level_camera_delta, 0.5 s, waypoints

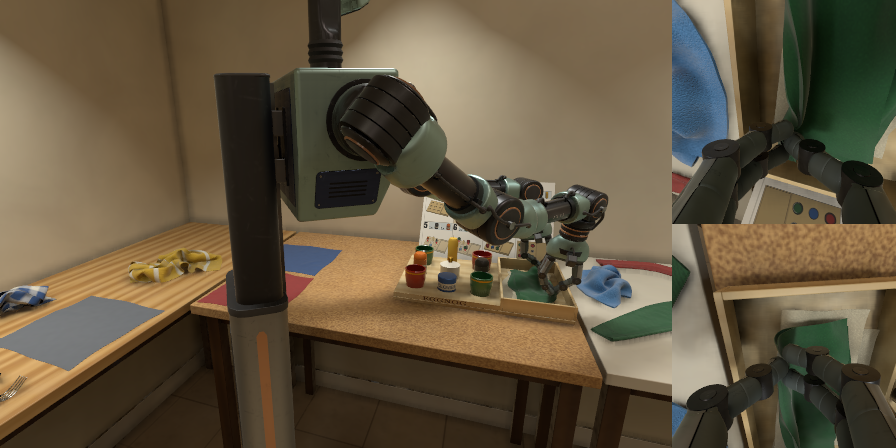R 543 445 909, -9 98 15, -93 -13 34, 0, tips 0 -5 144, 12 7 145, -12 5 146. L 601 448 1084, 33 95 3, -89 30 34, 0, tips 0 9 146, 12 -1 147, -12 -2 146. Base. Camera 510, -1 28 96, 100 2 0

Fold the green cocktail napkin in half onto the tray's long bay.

R503505499500500499500t500505498i500496499m500497498 L501502499500500499500t500492496i500507497m500505497 B500500500
